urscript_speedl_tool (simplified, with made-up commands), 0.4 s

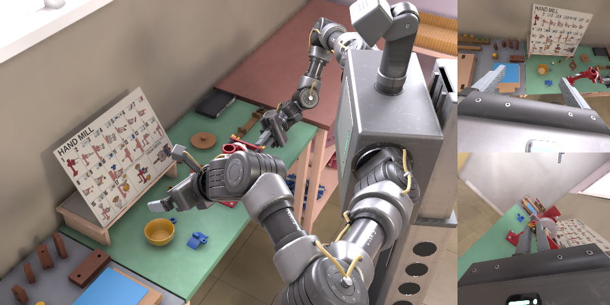R 106 1080 1284, -52 0 -86, -39 -89 23, 12. L -113 792 790, -55 66 51, 68 0 73, 110. Base. Camera 1908, 0 65 76, 100 0 0

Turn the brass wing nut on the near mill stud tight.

right: speedl(in_tool([-0.002, -0.001, 0.002, 0.01, -0.02, 0.15]), a=5)
right: rq_move(240)
left: speedl(in_tool([0.000, 0.000, 0.000, 0.00, 0.00, 0.00]), a=5)
left: rq_move(0)
set_base([0.000, 0.000, 0.000])
